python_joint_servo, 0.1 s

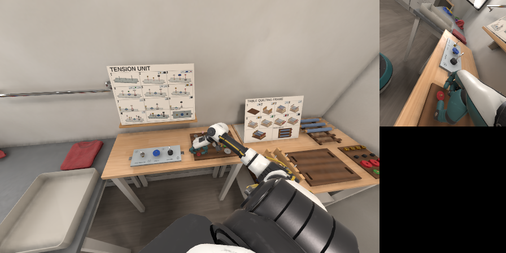R joints 1 48 98 76 -70 -51, 408 -386 824, 0 0 -100, 61 79 0, 19, tips 17 23 106, 17 70 107, 6 43 75, -10 40 66, -22 39 59. Torso joints 375. Base. Head -37 41. Camera 68 -56 1483, 59 -45 -67, -60 -80 1
arm.servo_j([0.015, 0.842, 1.702, 1.330, -1.218, -0.886])
arm.gripper.move(0.019)
arm.move_thumb(0.017, 0.023, 0.106)
arm.move_index(0.017, 0.070, 0.107)
arm.move_middle(0.006, 0.043, 0.075)
arm.move_ring(-0.010, 0.040, 0.066)
arm.move_little(-0.022, 0.039, 0.059)
torso.move(0.375)
base.move(0.000, 0.000, 0.000)
head.move(-0.642, 0.719)

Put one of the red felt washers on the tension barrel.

arm.servo_j([0.019, 0.820, 1.684, 1.315, -1.219, -0.903])
arm.gripper.move(0.017)
arm.move_thumb(0.017, 0.025, 0.106)
arm.move_index(0.017, 0.068, 0.107)
arm.move_little(-0.021, 0.039, 0.059)
base.move(0.000, 0.000, 0.001)
